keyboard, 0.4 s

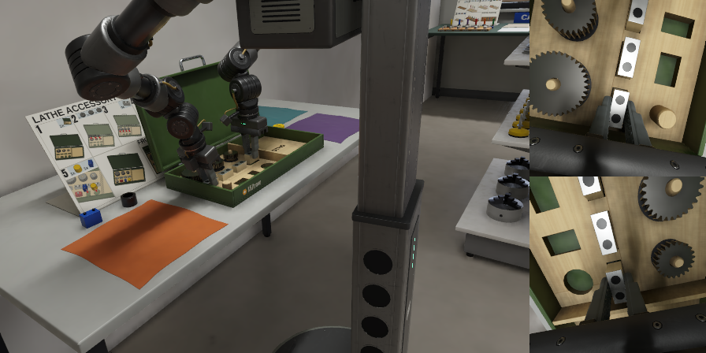R -77 481 1246, 0 100 1, -81 0 59, 19. L -191 494 1085, 18 95 25, 81 0 -59, 19. Base. Camera 530, -3 41 91, 100 7 0

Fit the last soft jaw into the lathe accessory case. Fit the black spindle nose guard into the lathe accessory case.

R> f4 x6 L> x6
